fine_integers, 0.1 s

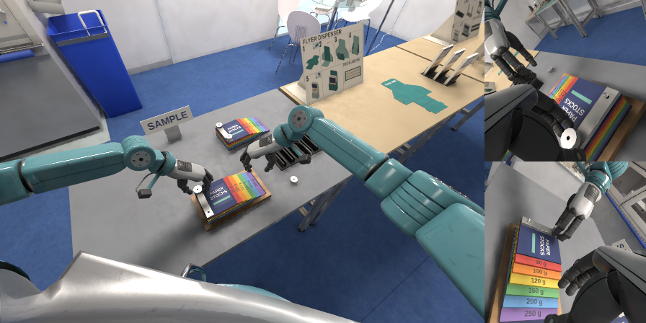R 479 45 117, 0 0 -100, -13 99 0, 39, tips 15 20 124, 21 74 126, 4 74 125. L 382 223 82, 0 1 -100, -45 89 1, 30, tips 16 -24 124, 21 -69 126, 4 -69 125. Base. Camera 104 16 638, 60 13 -79, 21 -98 0
47860,4548,11734,1983,-31325,-33,3917,1465,1975,12396,2119,7394,12574,398,7392,12545,38171,22276,8161,-7344,30524,116,2958,1617,-2427,12435,2104,-6878,12555,375,-6892,12499,0,0,0

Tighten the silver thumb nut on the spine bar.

47893,4538,11736,1983,-31331,-23,3960,1462,1969,12397,2123,7395,12572,405,7471,12581,38098,21939,8155,-13288,28472,44,2973,1610,-2474,12405,2102,-6833,12552,377,-6835,12494,4,-16,1
